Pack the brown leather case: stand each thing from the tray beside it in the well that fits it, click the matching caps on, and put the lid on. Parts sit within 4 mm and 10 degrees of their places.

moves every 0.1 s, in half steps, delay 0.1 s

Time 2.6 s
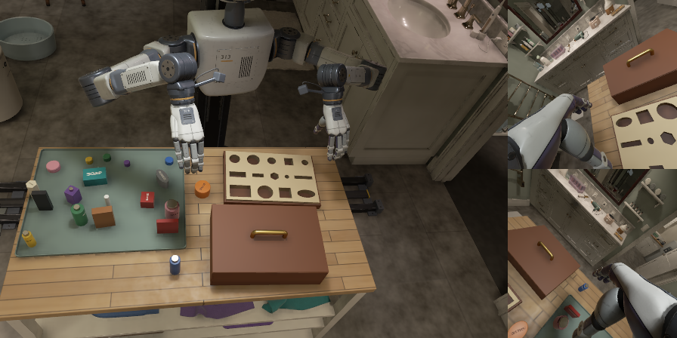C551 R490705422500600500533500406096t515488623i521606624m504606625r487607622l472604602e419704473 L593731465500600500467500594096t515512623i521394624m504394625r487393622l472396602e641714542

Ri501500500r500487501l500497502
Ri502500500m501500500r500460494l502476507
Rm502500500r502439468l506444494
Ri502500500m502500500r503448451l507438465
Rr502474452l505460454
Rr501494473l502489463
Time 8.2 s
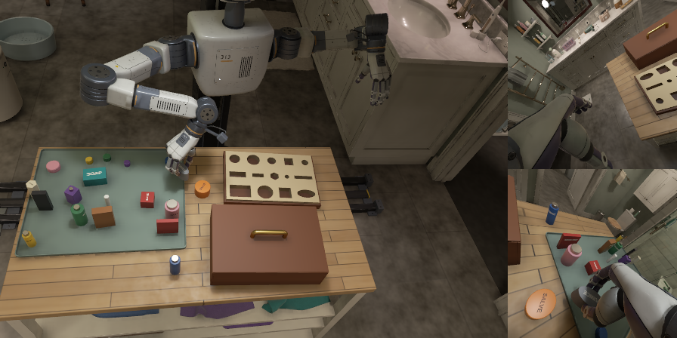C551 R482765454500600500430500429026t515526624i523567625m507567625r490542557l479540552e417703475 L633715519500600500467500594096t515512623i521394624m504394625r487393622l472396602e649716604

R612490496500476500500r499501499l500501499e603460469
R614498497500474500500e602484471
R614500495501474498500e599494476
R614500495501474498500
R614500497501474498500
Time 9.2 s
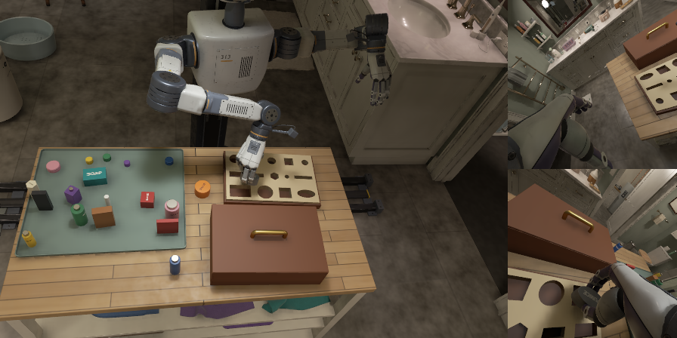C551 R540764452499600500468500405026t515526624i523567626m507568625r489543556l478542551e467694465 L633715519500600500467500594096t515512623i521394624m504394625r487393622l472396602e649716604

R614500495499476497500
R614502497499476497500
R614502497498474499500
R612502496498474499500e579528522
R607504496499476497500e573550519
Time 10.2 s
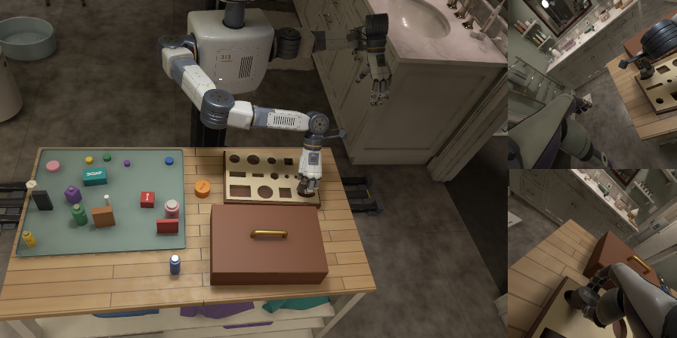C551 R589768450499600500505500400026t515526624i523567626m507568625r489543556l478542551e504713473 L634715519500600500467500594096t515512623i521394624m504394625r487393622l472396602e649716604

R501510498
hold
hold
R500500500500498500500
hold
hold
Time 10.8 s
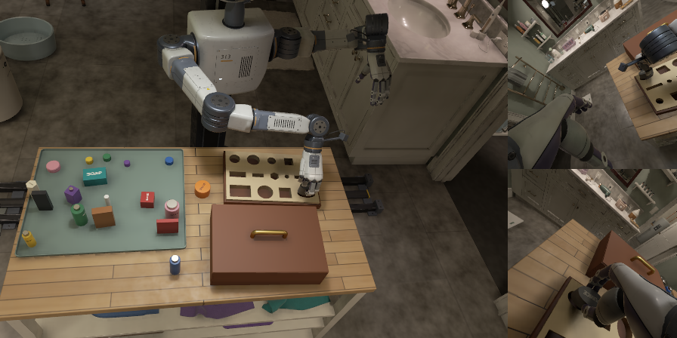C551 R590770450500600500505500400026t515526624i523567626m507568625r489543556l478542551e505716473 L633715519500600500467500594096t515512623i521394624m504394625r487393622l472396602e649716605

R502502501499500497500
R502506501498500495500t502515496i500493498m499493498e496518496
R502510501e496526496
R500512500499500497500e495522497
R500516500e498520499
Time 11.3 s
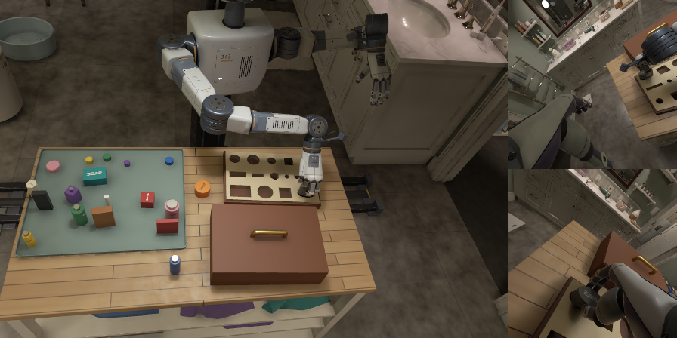C551 R590771450502600499506499400026t516526624i524567626m506567625r489543556l478542551e504719473 L633715519500600500467500594096t515512623i521394624m504394625r487393622l472396602e649716605

R500522500e500518500
R500524500
R500522500
R500518500
R500510500
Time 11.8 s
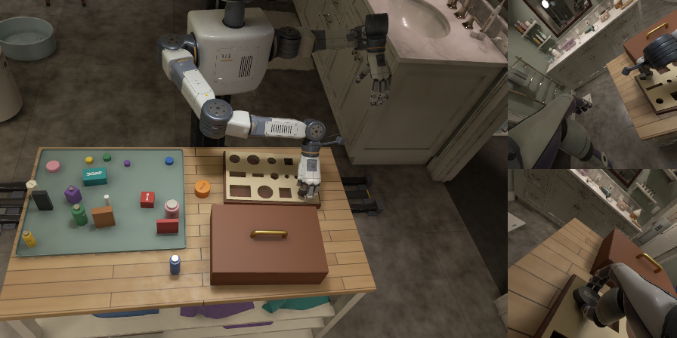C551 R590777450503600499506499400026t516526624i524567626m506567625r489543556l478542551e504723473 L633715519500600500467500594096t515512623i521394624m504394625r487393622l472396602e649716605

R500504500
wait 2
Rt501507498i499496499m500497499
Rt500499500i500499500m500499500
R500498500t500498500i500502500m500502500
R500496500t500496500i500505500m500505500
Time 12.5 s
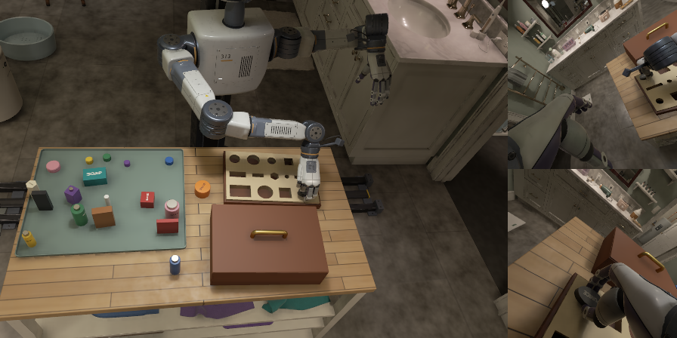C551 R590778450503600499506498400028t516524624i524568626m506568625r489543556l478542551e504724473 L633715519500600500467500594096t515512623i521394624m504394625r487393622l472396602e649716605

R500484500t500495500i500508500m500507500r500499502l500499501
R497468501t500499500i500503500m500502500r500499504
R487450498t500490500i500510500m500510500l501498505
R470442496r501497504l501499504
R437452491r501498504l501498504
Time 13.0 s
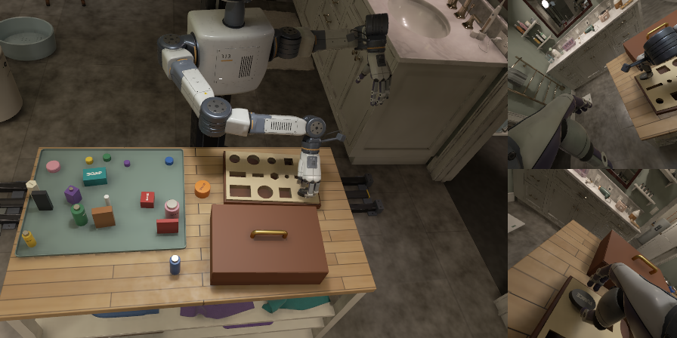C551 R589770450503600498506498400045t516517624i524577626m506577625r490541560l478540554e503720472 L634715519500600500467500594096t515512623i521394624m504394625r487393622l472396602e649716605

R406470486l500500504
R387484484r500500502l500500504
R381488483501500503500r500500502
R381490483t499500500e384500473
R381488483
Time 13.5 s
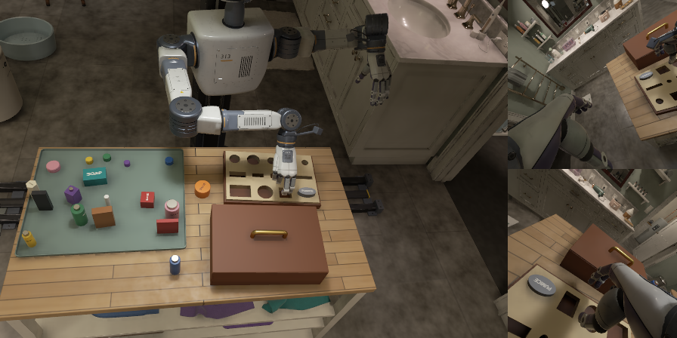C551 R564764447502600498506498400055t516512624i524582626m506582625r491539564l478539559e481715463 L633715519500600500467500594096t515512623i521394624m504394625r487393622l472396602e649716605

R380490485r500501501
R380488485502500501500
R383488484
R381488483
R380490485
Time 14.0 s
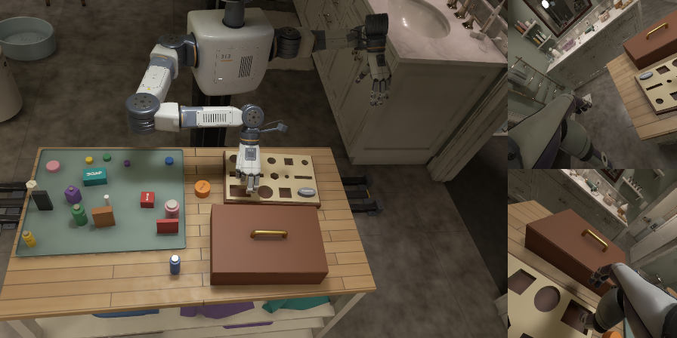C551 R534761443502600498506498400055t515512624i524582626m506582625r491540565l478539559e451715462 L633715519500600500467500594096t515512623i521394624m504394625r487393622l472396602e649716605

R380490485501500503500
R381488483
R381488483
R383488484502500501500
R383490484
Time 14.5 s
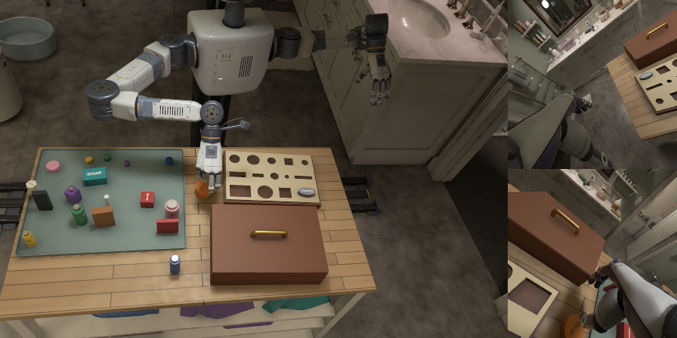C551 R503758439501600499506499400055t515512624i524582626m506582625r491540566l478539559e421715471 L633715519500600500467500594096t515512623i521394624m504394625r487393622l472396602e649716605

R381490483502500501500
R380494485
R380506485
R387524484
R403548485501500503500
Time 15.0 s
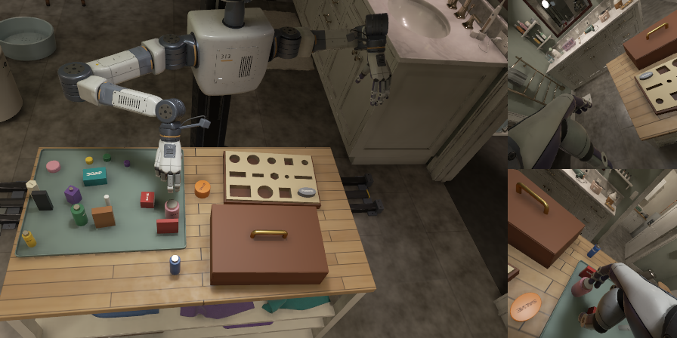C551 R473757435501600500506500400055t515512624i524582626m506582625r491540566l478539559e396717491 L633715519500600500467500594096t515512623i521394624m504394625r487393622l472396602e649716605

R419566488
R439568492
R453556495
R470540496
R481526497
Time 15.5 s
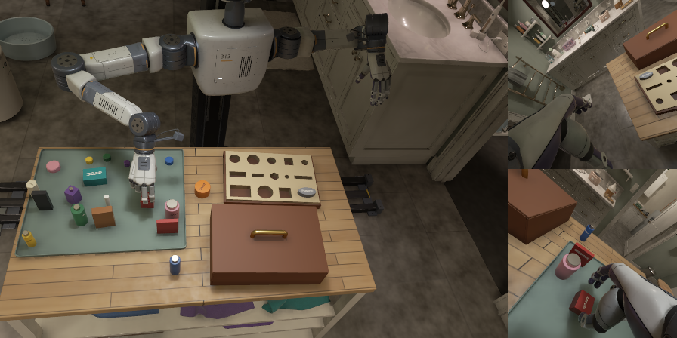C551 R456772433500600500506500400055t515512624i524582626m506582625r491540566l478539559e386720505 L633715519500600500467500594096t515512623i521394624m504394625r487393622l472396602e649716605

R492512498
hold
hold
hold
R500506500
R500514500500502500500
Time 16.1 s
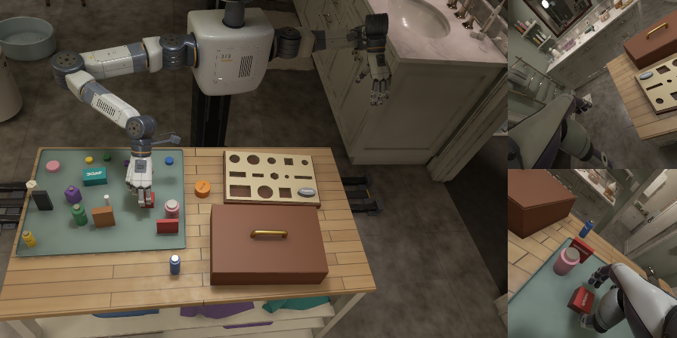C551 R454774432500600500506500400055t515512624i524582626m506582625r491540566l478539559e385720507 L633715519500600500467500594096t515512623i521394624m504394625r487393622l472396602e649716605

R500522500
R500526500t500506500i500494500m500494500
R500522500t500512500i500488500m500488500
R500514500t500512500i500488500m500488500
R501506498t500509500i500494500m500495500
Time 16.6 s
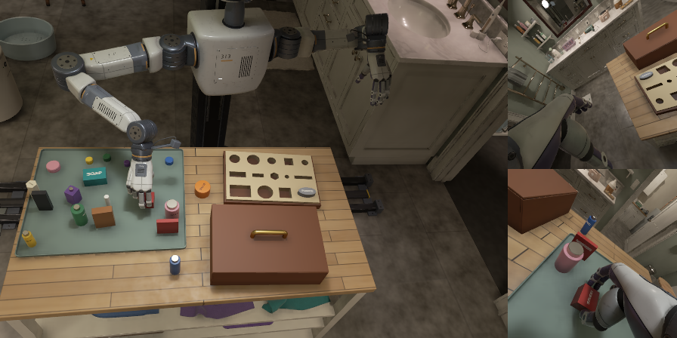C551 R454779432500600500505500400040t515519624i524574626m506574626r491540566l478539559e386721506 L633715519500600500467500594096t515512623i521394624m504394625r487393622l472396602e649716605

R500504500t501501499i499498499m500499499
Rt501508499i499496499m500497499r499500499l501500499
Rt502514497i499493498m500493498r499500497l501500497
Rt501516497i499492498
R502500501t501516497i499491498m500492498r500500497
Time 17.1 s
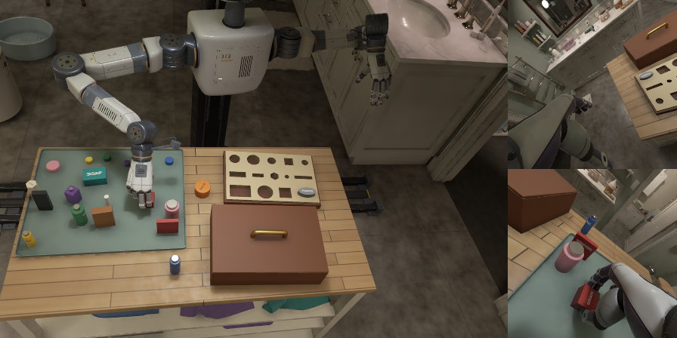C551 R454780432500600500505500400038t515520624i524572625m506572625r490540564l479539558e386721506 L633715519500600500467500594096t515512623i521394624m504394625r487393622l472396602e649716605

R502488501r500500497l501500498
R506472501l501500498
R519444503r500500497l500500498
R538424505r500501497l500500498
R555412507
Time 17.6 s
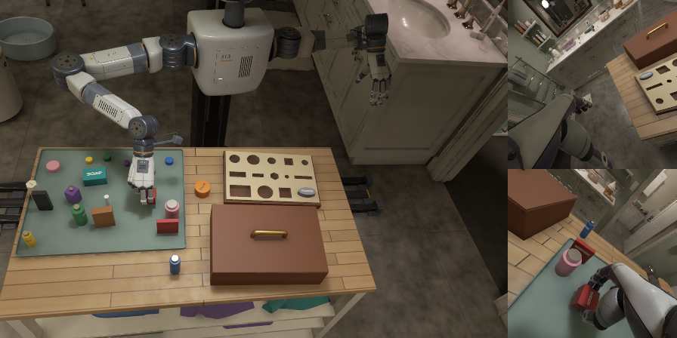C551 R457772433500600500505500400037t515520624i524572625m506572625r490540560l479540555e386721505 L633715519500600500467500594096t515512623i521394624m504394625r487393622l472396602e649716605

R567414509r500501498l500501498e531480451 Le500502500
R580436511
R589460514
R602488515r500501499l500501499
R606504515
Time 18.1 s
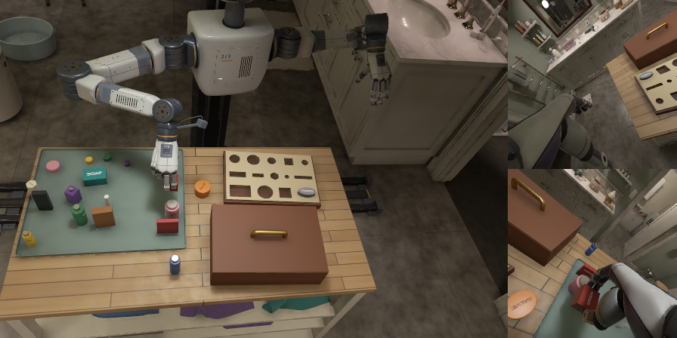C551 R476756436500600500505500400037t515520624i524572625m506572625r490541557l478540552e395717492 L633715519500600500467500594096t515512623i521394624m504394625r487393622l472396602e649716605

R611512515
R613512516r500501499l500501499e590492429
R613512516e596492434
R610512517e598494442
R612514518e607496448
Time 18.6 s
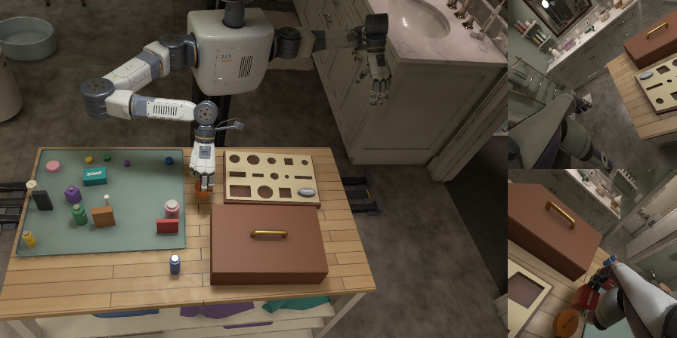C551 R504759439500600500505500400037t515520624i524572625m506572625r490542556l478542551e417715473 L633715519500600500467500594096t515512623i521394624m504394625r487393622l472396602e649716605

R612514518e612500455
R613512516
R613510516
R610514517
R610512517
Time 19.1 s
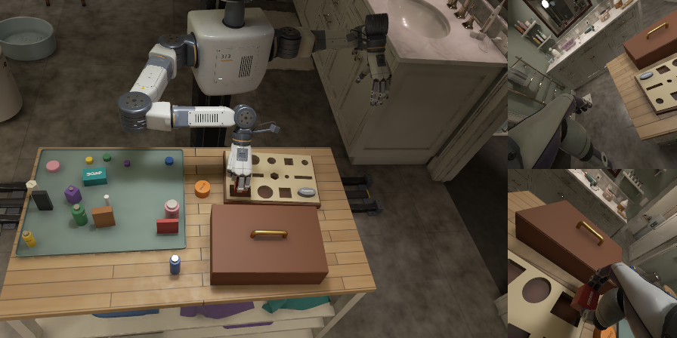C551 R532762444500600500505500400037t515520624i524572625m506572625r490542556l478542551e445715462 L633715519500600500467500594096t515512623i521394624m504394625r487393622l472396602e649716605

R610512517
R610512517
R604512516
R597512515
R577518512
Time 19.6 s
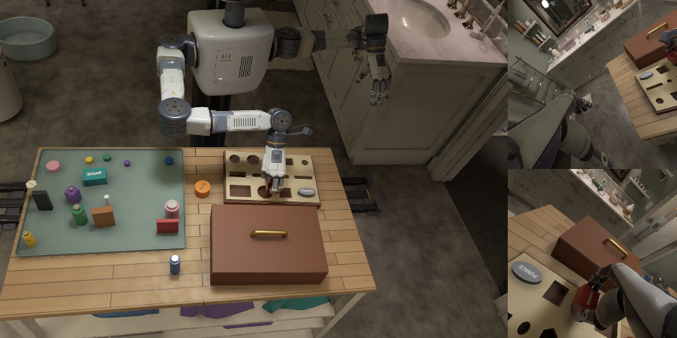C551 R560766448499600500505500400037t515520624i524572625m506572625r490542556l478542551e473716462 L633715519500600500467500594096t515512623i521394624m504394625r487393622l472396602e649716605

R558522509
R535522506
R519516503
hold
R502504501
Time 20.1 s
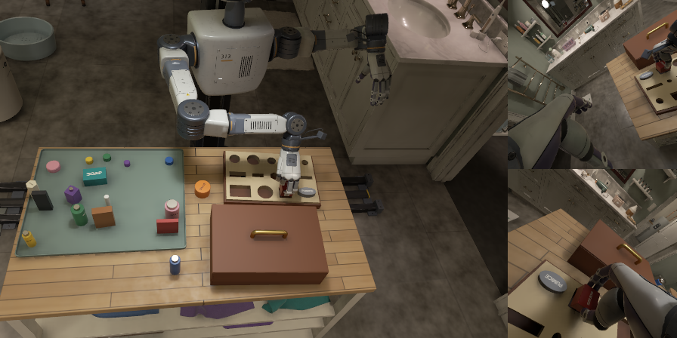C551 R571770449500600500505500400037t515520624i524572625m506572625r490542556l478542551e486719465 L633715519500600500467500594096t515512623i521394624m504394625r487393622l472396602e649716605

hold
hold
hold
R500502500497500501500
R498504499496500503500
R500508500
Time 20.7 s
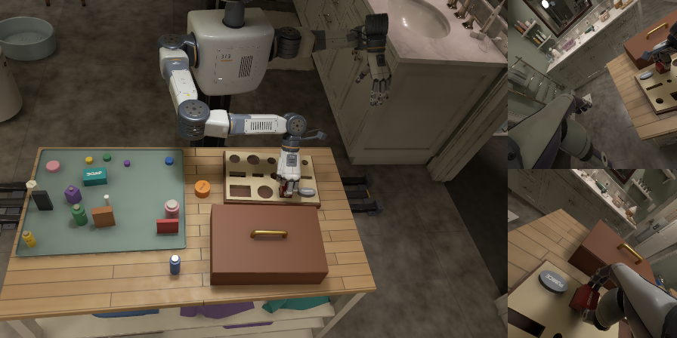C551 R571771449499600499505499400037t515520624i524572625m506572625r490542556l478542551e487719465 L633715519500600500467500594096t515512623i521394624m504394625r487393622l472396602e649716605

R501510498
R500516500
R500520500
R500522500
R500520500
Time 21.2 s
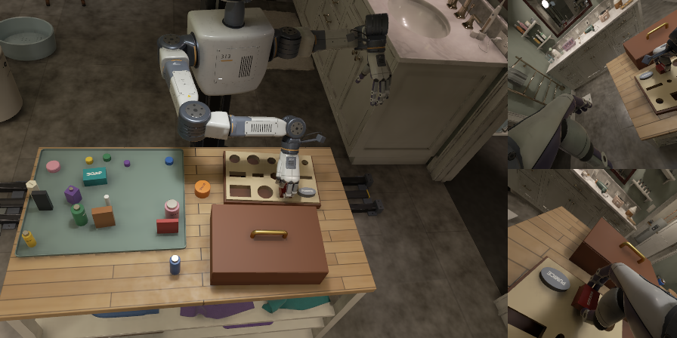C551 R571775449499600499505499400037t515520624i524572625m506572625r490542556l478542551e487720465 L633715519500600500467500594096t515512623i521394624m504394625r487393622l472396602e649716605

R500514500
R500508500
R500504500
hold
hold
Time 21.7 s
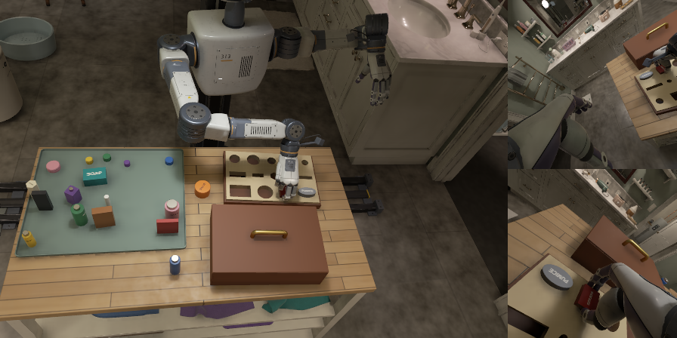C551 R571777449499600499505499400037t515520624i524572625m506572625r490542556l478542551e487722465 L633715519500600500467500594096t515512623i521394624m504394625r487393622l472396602e649716605

Rt501512498i500494500m500494499
R500498500t500504500i500498500m500498500
Rt500499500i500501500m500501500
R500496500t500497500i500503500m500503500
R500486500t500495500i500505500m500505500
R498472499t500499500i500502500m500502500r500499502l500499501
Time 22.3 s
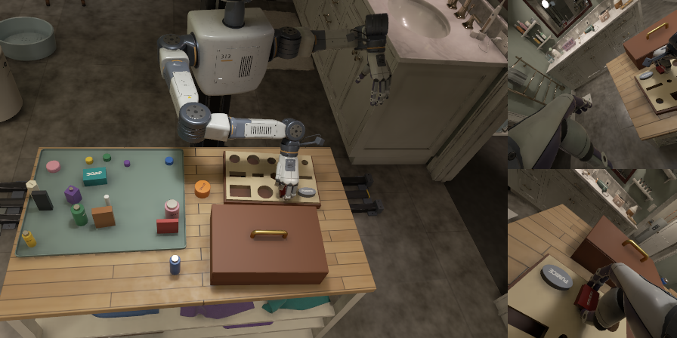C551 R571777449499600499505499400042t514517624i524574626m506574626r490542556l478542551e487722465 L633715519500600500467500594096t515512623i521394624m504394625r487393622l472396602e649716605

R489456499500498500500t500494500i500507500m500507500r500500503l501498502
R473448500500494500500t501491500i500511500m500510500r500499504l500499502
R445458499500488500500r500499507l501498505e435484483
R418476499502484501500r500499505l500500504
R398492498503480499500t500498500r500499505l500499503
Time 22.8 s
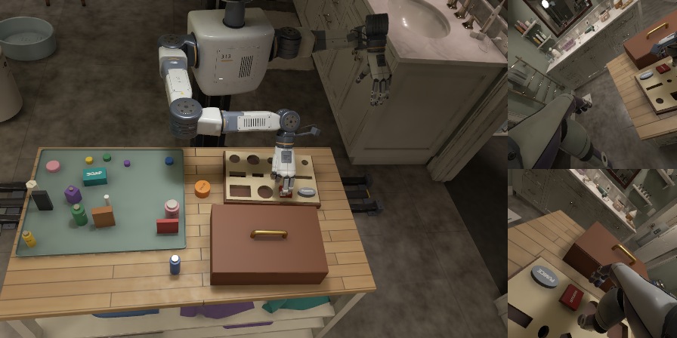C551 R563767449499600498511498401063t515508624i524586626m506586626r490541562l478540555e481717463 L634715519500600500467500594096t515512623i521394624m504394625r487393622l472396602e649716605

R394498498503476499500l500500502
R391502499500476500500
R391504499500476500500l501500502
R391506499502476501500r500500501l501500502
R389508498502476501500
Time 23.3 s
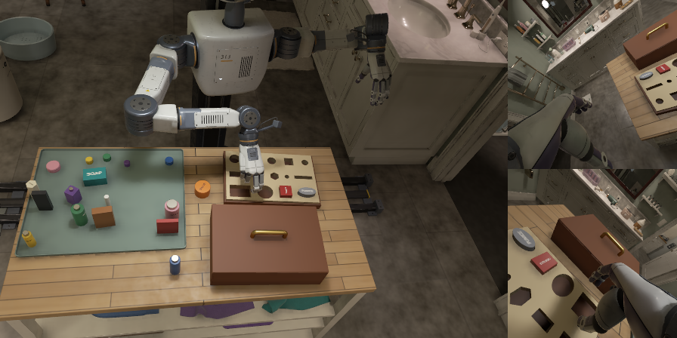C551 R536767449500600498531498405065t515506624i524587626m506586626r490540565l479539558e449717462 L633715519500600500467500594096t515512623i521394624m504394625r487393622l472396602e649716605

R391510499503476499500
R391514499503476499500
R400520499502478501500
R411526498500482500500
R428528497500484500500
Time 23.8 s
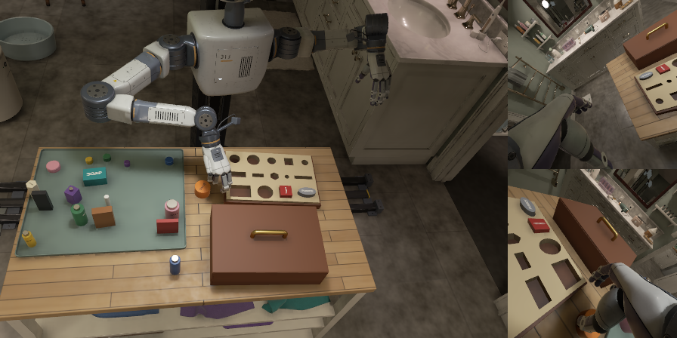C551 R510770449500600499549500413065t515506624i524587626m506586626r490540566l479539559e416719474 L633715519500600500467500594096t515512623i521394624m504394625r487393622l472396602e649716605

R445524499502488501500
R462516499502492501500
R478510500
R489506499500498500500
hold
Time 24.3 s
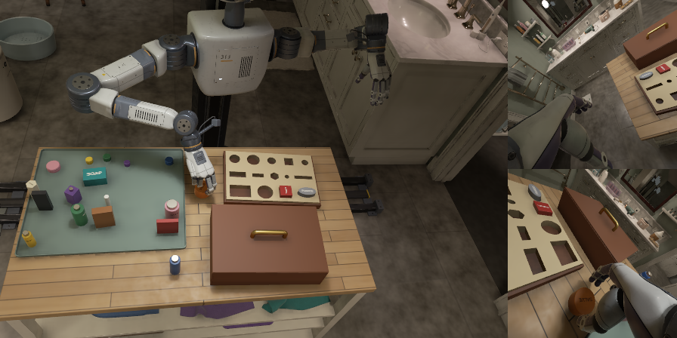C551 R498775449500600500556500417065t515506624i524587626m506586626r490540566l479539559e403721484 L633715519500600500467500594096t515512623i521394624m504394625r487393622l472396602e649716605

hold
hold
R501506498
R499514497
R498524499
R500528500t500506500i500495500m500494500
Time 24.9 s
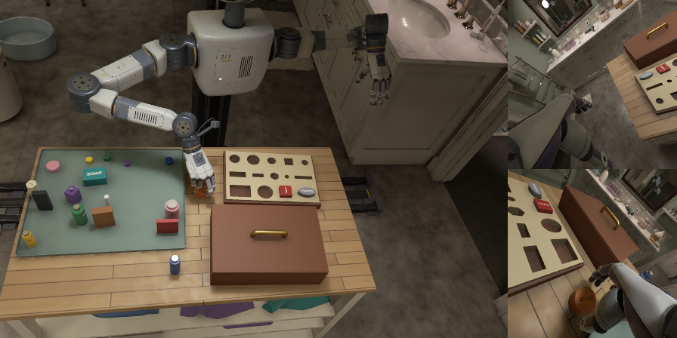C551 R498777448500600500556500417065t515506624i524587626m506586626r490540566l479539559e402722484 L633715519500600500467500594096t515512623i521394624m504394625r487393622l472396602e649716605

R500522500t500512500i500489500m500488500
R500514500i500489500m500488500
R500506500t500509500i500494500m500494500
Rt500499500i499499500m500498499
Rt501506499i499497499m500496498r500500499l500500499
Rt501512498i499494499m500493498r500500497l500500497
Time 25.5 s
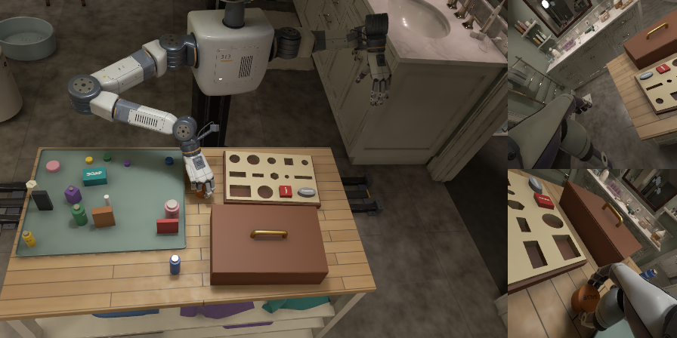C551 R498781448500600500556500417049t515514625i524578626m506578626r490540566l479539559e402723484 L633715519500600500467500594096t515512623i521394624m504394625r487393622l472396602e649716605

Rt501517497i499493499m500492498
R500500500r500500497
R503488499t501517498i499492499m500491498r500500497l501501498
R509474500t501516498l501501498
R529452501r500500497l500501498
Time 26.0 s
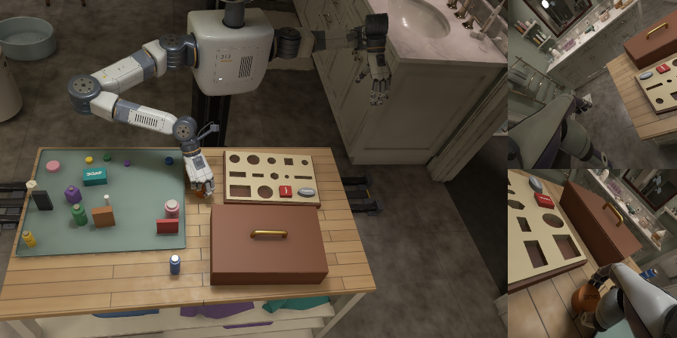C551 R498780448500600500556500417047t515515624i524578625m506577625r491540562l479540556e403723484 L633715519500600500467500594096t515512623i521394624m504394625r487393622l472396602e649716605

R551438501500502500500
R576440500500504500500r499500497l500500498e570472446 Le498500499
R595454498500504500500e587474438
R606470499500504500500e605478438
R609484501500506500500t500516497r500501498l500501498
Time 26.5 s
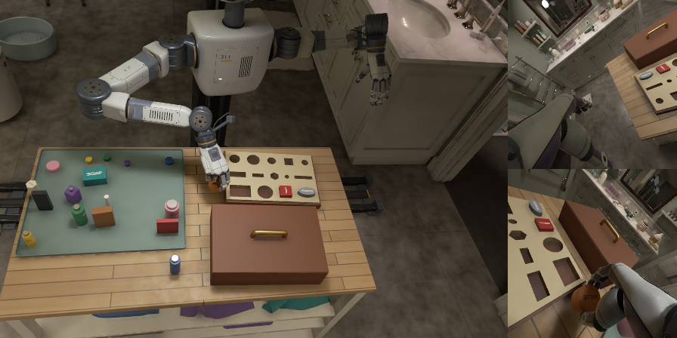C551 R513768448500600500555500416047t515515624i524577625m506577625r490540559l479541553e415718474 L633715519500600500467500594096t515512623i521394624m504394625r487393622l472396602e649716605

R609494501
R609498501498504499500
R602502502500504500500
R595506503500506500500i500492499r500502499
R575512502
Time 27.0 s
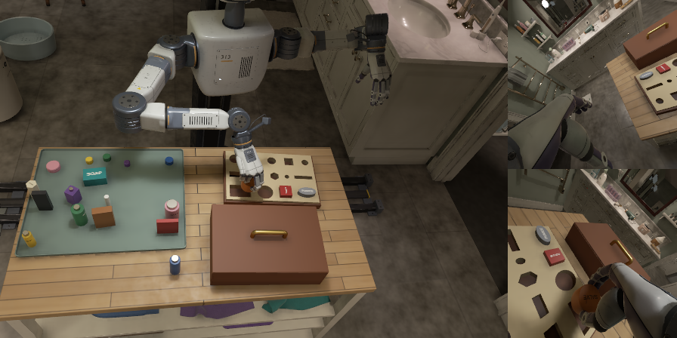C551 R540766448500600500551501414047t515515624i524577625m506577625r490541557l478542551e443717463 L633715519500600500467500594096t515512623i521394624m504394625r487393622l472396602e649716604

R555518501498502499500
R534520499
R516516499
R504510500
hold
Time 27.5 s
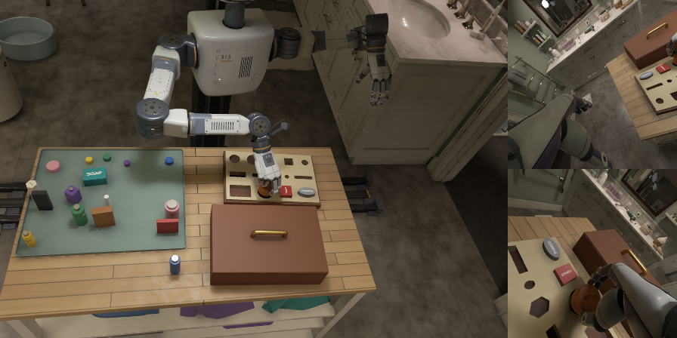C551 R553770448500600500549500413047t515515624i524577625m506577625r490542556l478542551e457719461 L633715519500600500467500594096t515512623i521394624m504394625r487393622l472396602e649716604

hold
hold
hold
R501502498497502501500
R503504499495502502500
R502508501496502500500
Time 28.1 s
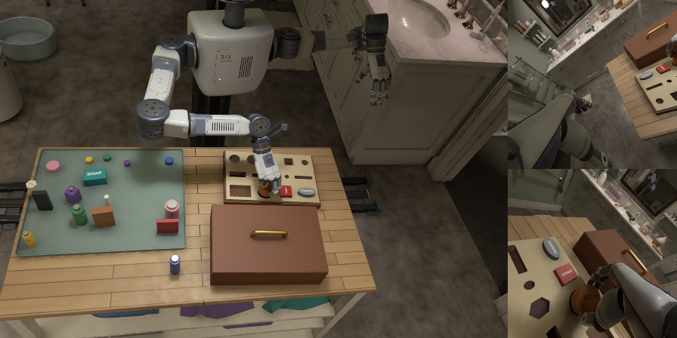C551 R553771448500600499549499413047t515515624i524577625m506577625r490542556l478542551e457719461 L633715519500600500467500594096t515512623i521394624m504394625r487393622l472396602e649716604

R500512500
R498518499
R498520499
R500522500
R500522500
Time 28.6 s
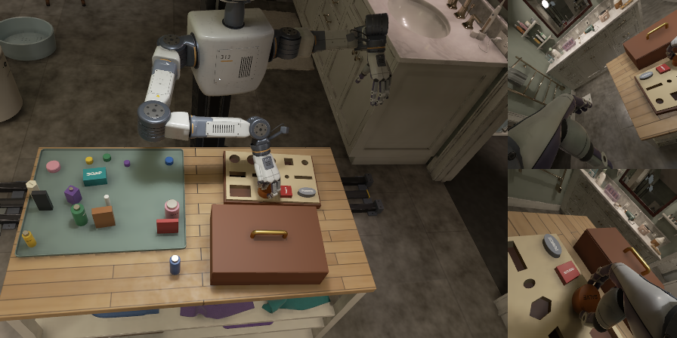C551 R553775448500600497548498412047t515515624i524577625m506577625r490542556l478542551e458721461 L633715519500600500467500594096t515512623i521394624m504394625r487393622l472396602e649716604

R502516501
R500510500
R500504500
hold
Rt502517498
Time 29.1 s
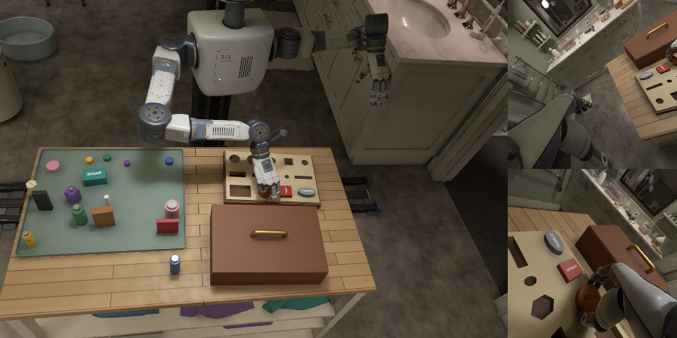C551 R553778448500600497548498412047t515515624i524577625m506577625r490542556l478542551e458723461 L633715519500600500467500594096t515512623i521394624m504394625r487393622l472396602e649716604

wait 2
Rt501508499i499496499m500496499
Rt499500500i500499500m500499500
Rt500498500i500502500m500502500
R500496500t500496500i500504500m500504500
R500484500t500494500i500508500m500508500r500499502l500499501
R496468500m500507500r500497503l500499504
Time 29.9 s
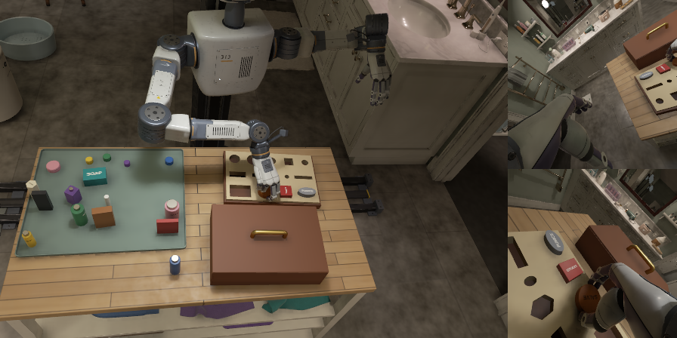C551 R553778448500600497548498412051t515512624i524579625m507579625r490542556l478542551e458722461 L633715519500600500467500594096t515512623i521394624m504394625r487393622l472396602e649716604

R479456501t500497500r500498506l500499503
R459450502500502500500i499501500m500501500r500499504l501499505
R426462501500504500500t500501500r500500503l500500503
R399478501500504500500r500500502l500500503
R383494502502506501500r500500502l500500502
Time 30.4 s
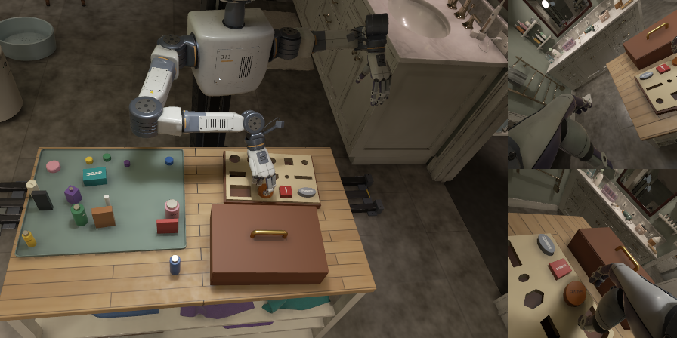C551 R545768448500600497547497412062t515508624i524585625m507585625r490540562l479540556e450717462 L634715519500600500467500594096t515512623i521394624m504394625r487393622l472396602e649716605

R380500503502506501500r500500502
R380502503502506501500r500500502
R380504503502506501500r500500502l500499501
R380502503502506501500
R380502503502506501500r500500501
